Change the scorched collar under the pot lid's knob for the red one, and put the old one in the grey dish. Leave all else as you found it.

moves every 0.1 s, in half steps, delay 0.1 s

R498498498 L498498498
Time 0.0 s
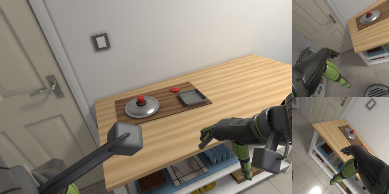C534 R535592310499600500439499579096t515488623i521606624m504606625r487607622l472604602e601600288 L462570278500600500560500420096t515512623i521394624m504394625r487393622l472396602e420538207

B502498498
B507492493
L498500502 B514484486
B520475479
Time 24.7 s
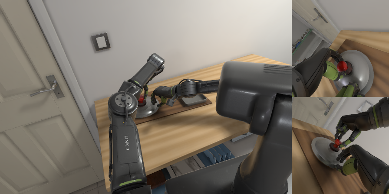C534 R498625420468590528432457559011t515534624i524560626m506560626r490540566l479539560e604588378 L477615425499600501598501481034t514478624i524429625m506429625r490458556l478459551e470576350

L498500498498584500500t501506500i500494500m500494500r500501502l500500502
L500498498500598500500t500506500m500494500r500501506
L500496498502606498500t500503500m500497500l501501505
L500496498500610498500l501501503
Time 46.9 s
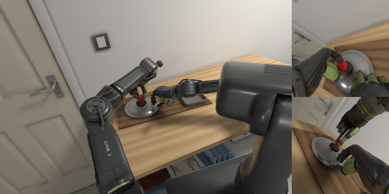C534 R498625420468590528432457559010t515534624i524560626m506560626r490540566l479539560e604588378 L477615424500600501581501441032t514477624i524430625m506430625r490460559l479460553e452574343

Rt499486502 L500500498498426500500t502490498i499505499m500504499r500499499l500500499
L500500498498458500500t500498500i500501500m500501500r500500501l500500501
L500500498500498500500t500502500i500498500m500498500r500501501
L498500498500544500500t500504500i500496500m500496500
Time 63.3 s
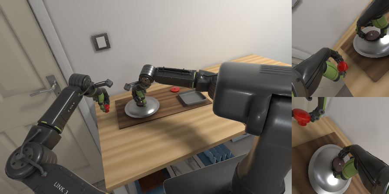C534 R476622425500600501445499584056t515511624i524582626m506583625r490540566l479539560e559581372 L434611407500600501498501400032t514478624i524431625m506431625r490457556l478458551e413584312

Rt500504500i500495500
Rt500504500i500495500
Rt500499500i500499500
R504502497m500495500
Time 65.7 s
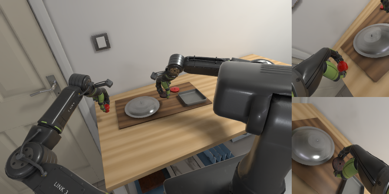C534 R514616428499600501457499590048t514514624i524577626m506579625r490542556l478541551e597575375 L434611408500600501498501400032t515478624i524431625m506431625r490457556l478458551e413584312

R594510508498510500500
R592512506498510498500
R586510507500510498500
R572506505500508500500
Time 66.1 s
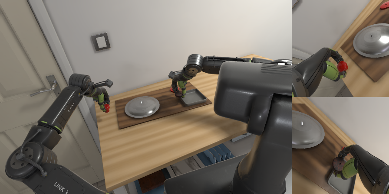C534 R532619429499600500463500593048t514514624i524577626m506579625r490542556l478542551e610577373 L434611408500600501498501400032t515478624i524431625m506431625r490457556l478458551e413584312

R557506503500506500500
R538502500500504500500
R522500501e511496494
R510498500
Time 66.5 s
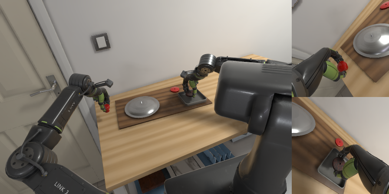C534 R545620430499600500468500595048t514514624i524577626m506579625r490542556l478542551e619580370 L434611408500600501498501400032t515478624i524431625m506431625r490457556l478458551e413584312

R506498499
hold
hold
hold
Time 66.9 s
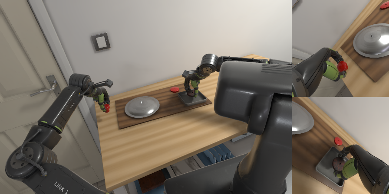C534 R546620431500600500468500595048t514514624i524577626m506579625r490542556l478542551e620579370 L434611408500600501498501400032t515478624i524431625m506431625r490457556l478458551e413584312

hold
hold
R500498498
hold
R500498498
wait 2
R502508500
R500518500
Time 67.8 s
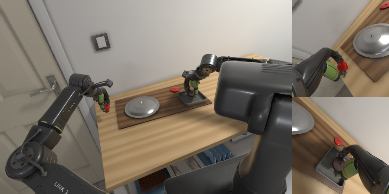C534 R546621431500600500468500595048t514514624i524577626m506579625r490542556l478542551e620579370 L434611408500600501498501400032t515478624i524431625m506431625r490457556l478458551e413584312

R500524500
R500522500t502514498i499492499m500495499
R502518498t501505500i500497500m500498500
R502512498t500499500i500501500m500501500
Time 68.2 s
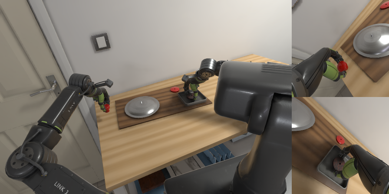C534 R545626431500600500468500595049t515514624i524577626m506580625r490542556l478542551e620581370 L434611408500600501498501400032t515478624i524431625m506431625r490457556l478458551e413584312

R502506498t500497500i500503500m500503500
Rt500496500i500505500m500505500
hold
Rm500501500 Lt501482496i499509498m500508497
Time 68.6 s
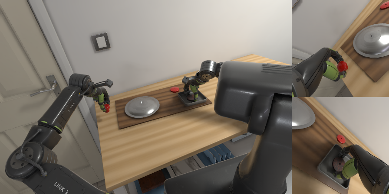C534 R546628431500600500468500595056t515511624i524580626m506583625r490542556l478542551e621582371 L434611407500600501498501400032t515478624i524431625m506431625r490457556l478458551e413584312

R502496500i500502500
R502482500
R500468500t500497500i500506500m500502500r500499502l500499501
R498458502i500504500r501497503l500499503
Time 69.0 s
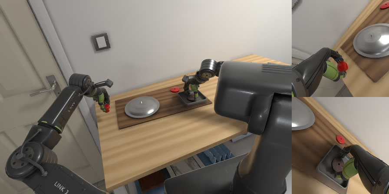C534 R546625431500600500468500595059t515509625i524583626m506584625r490542556l478542551e621582370 L434611408500600501498501400032t515478624i524431625m506431625r490457556l478458551e413584312

R493458509t500498500r500498506
R482472525r500499504l501498506
R470488545r500500503l501500503e448492518
R464500556r500500502l500500503
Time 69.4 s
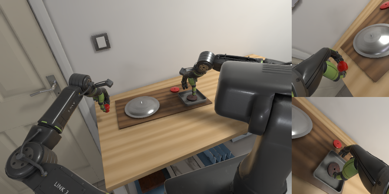C534 R543619435499600500468500595064t515507625i524586626m506586625r490540561l478539556e617579371 L434611407500600501498501400032t515478624i524431625m506431625r490457556l478458551e413584312

R460500559r500500502l500500502
R458502559r500500502l501499503
R460502559r500500502l501499502
R464502556r500500502
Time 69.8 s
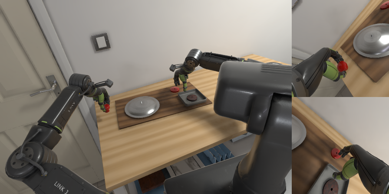C534 R534619449500600499468501595064t515507625i524586626m506586625r490540564l479539559e602580376 L434611408500600501498501400032t515478624i524431625m506431625r490457556l478458551e413584312

R467498550r500500502
R477498536
R487498522
R496500511
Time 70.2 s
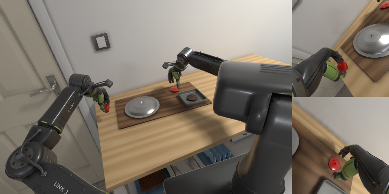C534 R527620459500600499468500595064t515507625i524586626m506586625r490540566l479539559e584583378 L434611408500600501498501400032t515478624i524431625m506431625r490457556l478458551e413584312

R498500502
R502498500
hold
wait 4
R506496497
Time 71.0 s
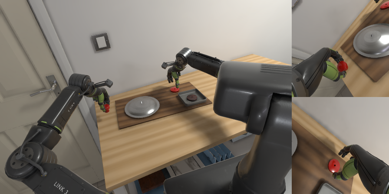C534 R527620460500600500468500595064t515507624i524586626m506586625r490540566l479539559e583583378 L434611408500600501498501400032t515478624i524431625m506431625r490457556l478458551e413584312

hold
hold
hold
R503510495
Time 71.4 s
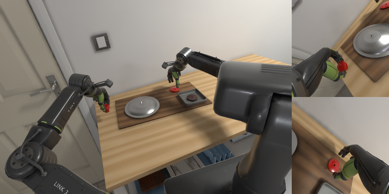C534 R527620460500600500468500595064t515507624i524586626m506586625r490540566l479539559e583583378 L434611408500600501498501400032t515478624i524431625m506431625r490457556l478458551e413584312

R505522493500500498500
R505526495
R502524498e500506502
R502524498
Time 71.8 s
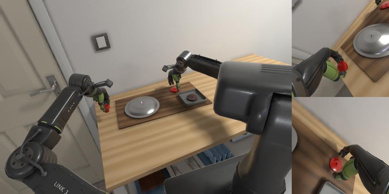C534 R528625459501600500468500595064t515507624i524586626m506586625r490540566l479539559e585585379 L434611408500600501498501400032t515478624i524431625m506431625r490457556l478458551e413584312

R502520498t500505500i500497500m500495500 Lt503482496
R504516499
R504512499i500497500m500495500
R502506498t500504500i500496500m500495500
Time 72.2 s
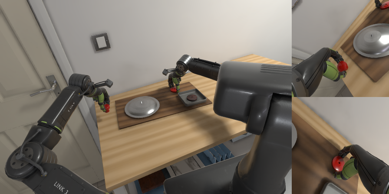C534 R528629459501600500468500595057t515511625i524584626m506582625r490540566l479539559e586586379 L434611408500600501498501400032t516478624i524431625m506431625r490457556l478458551e413584312

Rt500504500i500496500m500495500
Rm500495500
Rt500499500m500501500
Ri500495500m500501500
R503502495
hold
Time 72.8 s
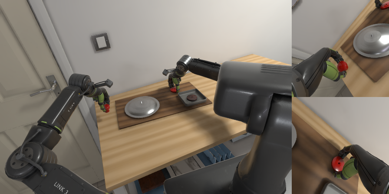C534 R528629460500600501468499595055t515511625i524583626m506579626r490540566l479539559e586586379 L434611408500600501498501400032t516478624i524431625m506431625r490457556l478458551e413584312

R501500496i499495500
Ri499495500
R502498498i500495500
R504492497i500495500
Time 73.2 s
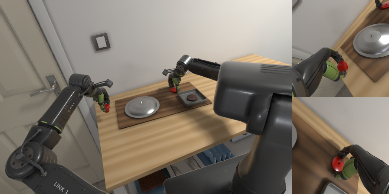C534 R528629459500600500468500595053t515511625i524579626m506580626r490540566l479539559e586586379 L434611408500600501498501400032t516478624i524431625m506431625r490457556l478458551e413584312

R504478497i500494500
R502458498t501505499i500498499m500498499
R497444494t501512499i499496499m500494499r500501498l500501498 Lt501482496
R493438491t502519498i499494499m500492498r500500497l501500497
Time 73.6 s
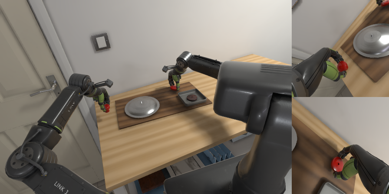C534 R528623459501600500468500595051t515511624i524577626m506579625r490540566l479539559e585585379 L434611408500600501498501400032t516478624i524431625m506431625r490457556l478458551e413584312

R475446480500498500500t501518498i499491499m500493499
R454462467500492500500t501517497i499487498m500493498r500500497l501500497
R436482453500490500500t500511498i500491499m500492499r500500497e476484491
R425498445500488500500t499497502i501499501m500498502r500500503l500500503e474486492
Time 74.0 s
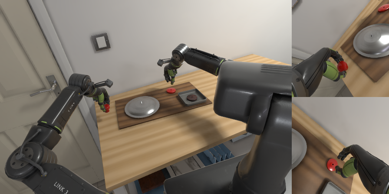C534 R520613454500600500465500594024t516530622i523567624m506570623r490540562l479539556e580580377 L434611407500600501498501400032t515478624i524431625m506431625r490457556l478458551e413584312

R418504442500488500500t499495503i501500501m500499502
R418506442500488500500t499496502i500499501m500498501
R418506440500488500500t500502501i500496500m500495500
R420506441500488500500t500505500i500496500
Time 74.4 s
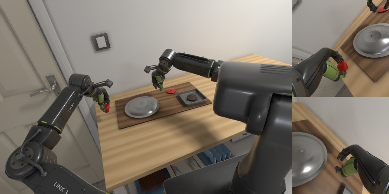C534 R499615440501600500455500589022t515528624i524564625m506566625r490540566l479539559e571578375 L434611408500600501498501400032t515478624i524431625m506431625r490457556l478458551e413584312

R420504443500488502500t500505500i500496500m500496500
R425504447500488502500t500505500i500496500m500496500
R436502453500490500500t500504500i500496500m500496500e453498483
R450500461500492500500t500504500i500495500m500496500e457498484
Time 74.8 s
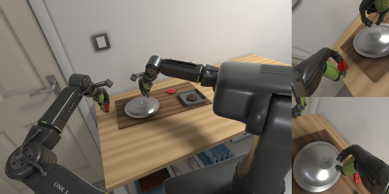C534 R483616430501600500448500586012t515533624i524560625m506561625r490540566l479539559e564578373 L434611408500600501498501400032t515478624i524431625m506431625r490457556l478458551e413584312

R466498475500494502500t500504500i500496500m500496500e470500488
R481500485t500504500i500495500m500496500
R493498491500498500500t500504500i500495500m500495500
Rt500504500i500495500m500495500
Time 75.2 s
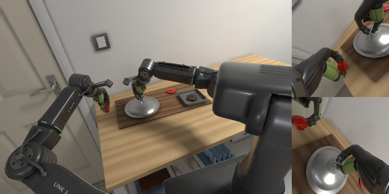C534 R476616425500600500445500584003t515538624i524555625m506556625r490540566l479539559e558578371 L434611408500600501498501400032t515478624i524431625m506431625r490457556l478458551e413584312

R502498498t500504500m500495500
Rt500504499i499498499m500499499
Rt501511496i498494498m500496498r500501498l500500498
Rt501517493i498491496m499493496r500500497l500500497
Rt501508497i499495498m500496498l501500497
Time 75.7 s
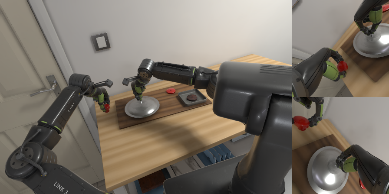C534 R476616425501600500445500583000t515542624i523551625m506552624r490540565l479539559e557578370 L434611408500600501498501400032t515478624i524431625m506431625r490457556l478458551e413584312

Rt500502499i500498499m500499500r500500497l501501497
R504498499t501501500i499499500m500500501l500500498
R511498504t500493501i501507502m500508502r500500499l500500499
R522498511t500477502i502521502m500520502r500500502l500500502
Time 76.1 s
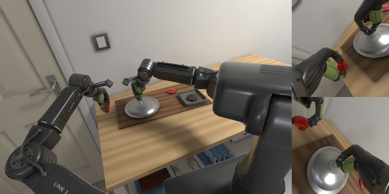C534 R476616426501600500445500583000t515542624i524552626m506552625r490540561l479539555e557578371 L434611407500600501498501400032t515478624i524431625m506431625r490457556l478458551e413584312

R531498517t500469501i501531501m500531500r500500504l500500502
R540498522t500471499i501529499m500524499
R549498531t500483499i498518498m500517499l500500502
R556498536r500500502
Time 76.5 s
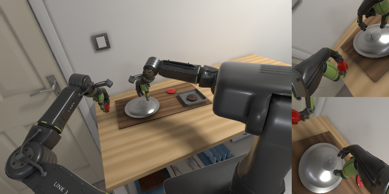C534 R483617430501600500445500583054t515512625i525582627m506581625r490540565l479539557e562578372 L434611408500600501498501400032t515478624i524431625m506431625r490457556l478458551e413584312

R561500539500502500500m500504500l500500502
R565500543500506500500
R568502544500512500500e533500507
R569504544500516502500
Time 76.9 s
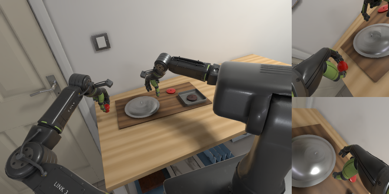C534 R497617440501600500448500585064t515507625i524586625m506586625r490540566l478539559e570580375 L434611408500600501498501400032t515478624i524431625m506431625r490457556l478458551e413584312

R568504544500516502500
R565508543500518500500
R561506539500516500500
R552504533500514500500
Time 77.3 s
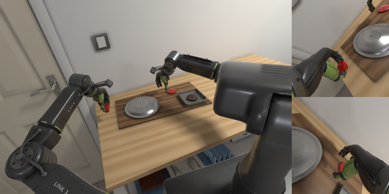C534 R511619449500600500459500591064t515507625i524586625m506586625r490540566l478539559e577581377 L434611408500600501498501400032t515478624i524431625m506431625r490457556l478458551e413584312

R543502528500512500500
R534502521502510500500
R524502514502506500500
R517500507500504500500
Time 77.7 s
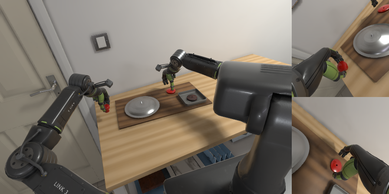C534 R520620456500600500467500594064t515507625i524586625m506586625r490540566l478539559e580582378 L434611408500600501498501400032t515478624i524431625m506431625r490457556l478458551e413584312

R510498502
R506498499
R504498499
hold
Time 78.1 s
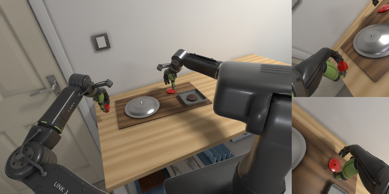C534 R521620456500600500468500595064t515507625i524586625m506586625r490540566l478539559e581583378 L434611408500600501498501400032t515478624i524431625m506431625r490457556l478458551e413584312

hold
hold
R501508496
R501520496
R502526498
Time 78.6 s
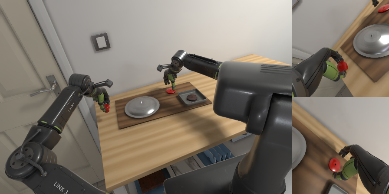C534 R521622456500600500468500595064t515507625i524586625m506586625r490540566l478539559e581583378 L434611407500600501498501400032t515478624i524431625m506431625r490457556l478458551e413584312

R502524500e502504500
R502522498e502502500
R502516498t500504500i500495500m500495500e500510502
R502514498
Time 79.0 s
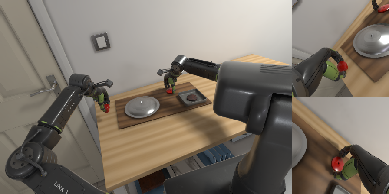C534 R521628456500600500468500595063t515507625i524586625m506586625r490540566l478539559e582584378 L434611408500600501498501400032t515478624i524431625m506431625r490457556l478458551e413584312

R504512499t500504500i500495500m500495500
Rt500504500i500495500m500495500
R504502497t500504500i500495500m500495500
R504502497500500500500m500495500
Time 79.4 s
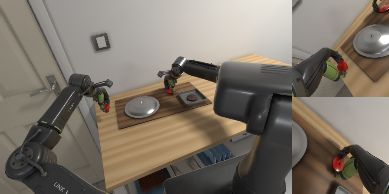C534 R521629456500600500468500595053t515511625i524580625m506579625r490540566l478539559e583586379 L434611407500600501498501400032t515478624i524431625m506431625r490457556l478458551e413584312

Rt500499500i500495500m501500500
Ri500495500m500501500
Rt500500499i500499500m500499500
R502502498t500508499i500497499m500495499r500500499 Lt500482496m500507498
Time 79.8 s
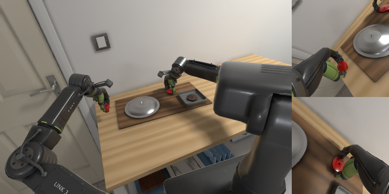C534 R521629456500600501468499595053t515510625i524577626m506579626r490540566l478539559e583586379 L434611408500600501498501400032t515478624i524431625m506431625r490457556l478458551e413584312

Rt501515498i499494499m500492498r500500497l500500497
Rt501519498i499492499m500491498l501500497
Ri499492499r500500497
R504500497t501518498i499490499m500490498r500500497l501501498
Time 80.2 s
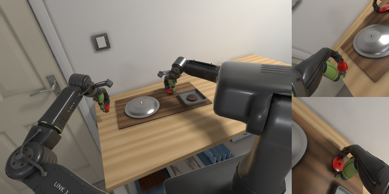C534 R521629456500600501468499595049t515513624i524577625m506578625r491540564l479539557e583586379 L434611408500600501498501400032t514478624i524431625m507431626r490457556l478458551e413584312

Rl501501498
Rr500500497l500500498
Rr500500497l500500498 Lt503482496i498509498m499508497
R504498497
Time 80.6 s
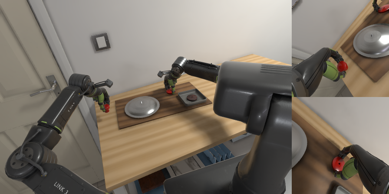C534 R521629456500600501468499595049t515513624i524577625m506578625r491540561l479540554e583586379 L434611408500600501498501400032t514478624i524431625m507431626r490457556l478458551e413584312

R504496497r499500497l500501498
R502492498
R502486498
R502482498r500501499l500501499
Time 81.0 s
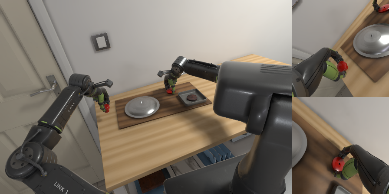C534 R521628456500600500468500595049t515513624i524576625m506577625r490540558l479541552e583586379 L434611408500600501498501400032t515478624i523431625m506431625r490457556l478458551e413584312

R504480497
R504478497
R502478498r500502499l500500499
R502480498
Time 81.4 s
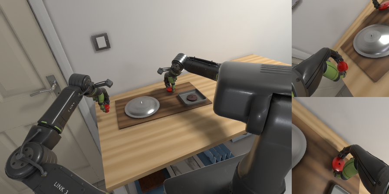C534 R521624456500600500468500595049t515513624i524576625m506577625r490541557l478542551e582584378 L434611408500600501498501400032t515478624i523431625m506431625r490457556l478458551e413584312

R502486498
hold
hold
hold
R493486493
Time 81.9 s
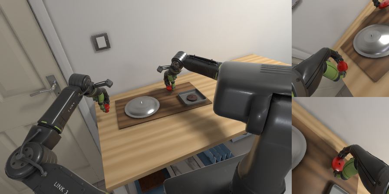C534 R521623456500600500468500595049t515513624i524576625m506577625r490542556l478542551e581583378 L434611408500600501498501400032t515478624i523431625m506431625r490457556l478458551e413584312

R483474484
R472464476
R465462469
R452470461500496500500
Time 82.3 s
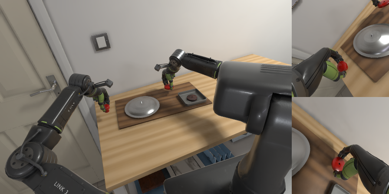C534 R517618453500600500468500595049t515513624i524576625m506577625r490542556l478542551e579581377 L434611408500600501498501400032t515478624i523431625m506431625r490457556l478458551e413584312

R442484454500490500500e470484490
R434494449500486500500
R431500448500486500500
R429504448500486500500
